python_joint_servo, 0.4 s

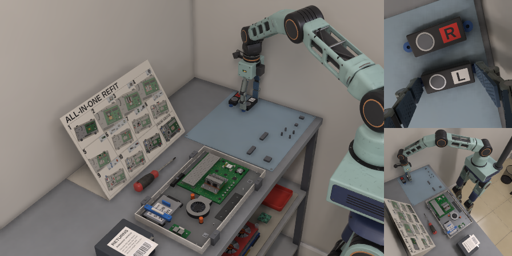R joints 28 72 -8 53 9 56 -33, 596 -343 28, 0 0 -100, -3 -100 0, 85. Torso joints 442. Base. Camera -136 1072 1077, 47 -65 -60, -83 -56 -3
arm.servo_j([0.482, 1.251, -0.140, 0.919, 0.157, 0.979, -0.581])
arm.gripper.move(0.085)
torso.move(0.442)
base.move(0.000, 0.000, 0.000)

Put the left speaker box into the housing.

arm.servo_j([0.483, 1.252, -0.140, 0.918, 0.157, 0.979, -0.581])
arm.gripper.move(0.064)
